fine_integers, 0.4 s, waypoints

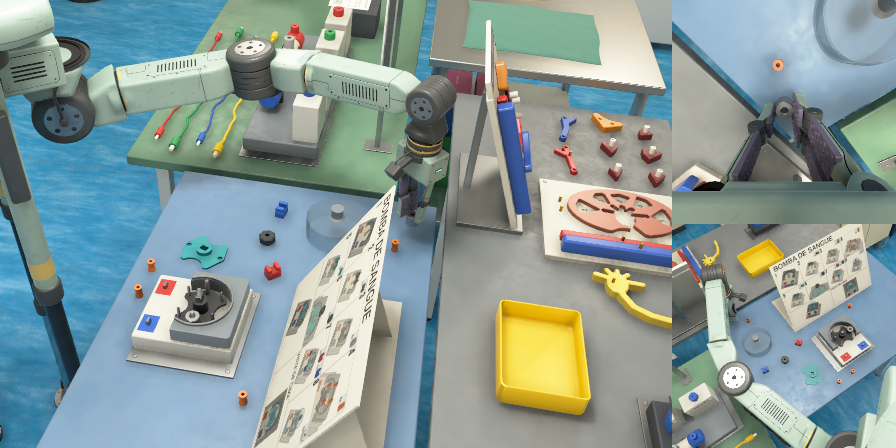R 759 -416 72, 0 0 -100, -18 98 0, 21. Base. Camera 41 -1254 975, 41 63 -66, 86 -50 6
75862,-41551,7174,-2892,31258,-42,2131,0,0,0

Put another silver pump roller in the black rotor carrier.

59987,-41706,12565,-2891,31299,-13,45,-20,7,-2
